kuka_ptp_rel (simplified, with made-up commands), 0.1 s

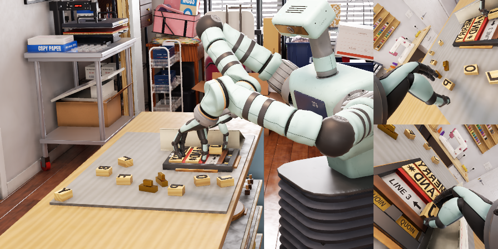R joints 139 53 -112 141 108 -98 173, 405 -129 43, -1 -2 -100, 87 -50 0, 35, tips 13 13 105, 18 61 105, 4 61 105. L joints 87 68 -49 99 118 -81 22, 578 161 121, 0 -1 -100, -61 79 -1, 53, tips 13 -7 105, 18 -72 106, 3 -72 106. Torso joints 146. Base. Camera 1063 1618 617, -30 -92 -26, -95 32 -3

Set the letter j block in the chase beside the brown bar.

R: PTP_REL {A1 -0.25, A2 -0.10, A3 -0.09, A4 -0.04, A5 -0.30, A6 0.00, A7 0.13}
R: GRIP(21.2)
R: SET_thumb({thumb_x 0.0, thumb_y -6.0, thumb_z 1.0})
R: SET_index({index_x 0.0, index_y 4.0, index_z 1.0})
R: SET_middle({middle_x 0.0, middle_y 2.0, middle_z 1.0})
L: GRIP(53.0)
